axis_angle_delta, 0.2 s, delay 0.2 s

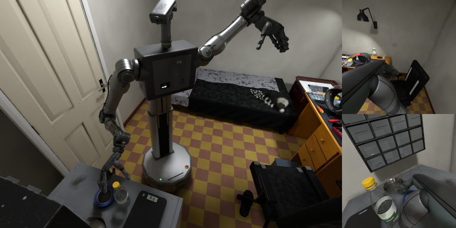R 456 -496 122, 78 7 -62, 9 -100 0, 110, tips 18 -8 148, 28 118 150, 7 122 149, -12 48 78, -26 46 71. L 430 417 686, 56 -33 -76, -47 -88 3, 114, tips 18 13 147, 25 -124 148, 5 -124 149, -15 -125 145, -33 -123 122. Camera 933 -402 946, -68 33 -65, 44 90 0

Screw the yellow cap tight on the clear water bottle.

right position: 2.9 0.3 -2.8; rotation: -0.10 -0.69 -0.71 0.6; gripper: 8.0; thumb: 0.0 1.6 0.0; index: 0.0 -1.3 -0.1; middle: 0.0 -1.8 0.0; little: 0.0 0.0 0.0
left position: 0.0 0.0 0.0; rotation: 0.33 -0.94 -0.05 0.1
